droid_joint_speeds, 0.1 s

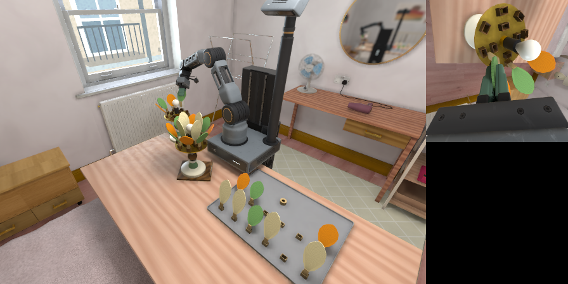R joints 98 31 83 25 87 139, 74 -460 1087, 47 25 -85, 76 38 53, 2. Torso joints 533. Base. Camera 859 657 1573, -58 -61 -54, -72 70 -1

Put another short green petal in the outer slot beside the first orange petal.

[0.00, -0.03, 0.03, 0.00, 0.00, 0.00, 0.97, 0.000, 0.000, 0.000, 0.00]
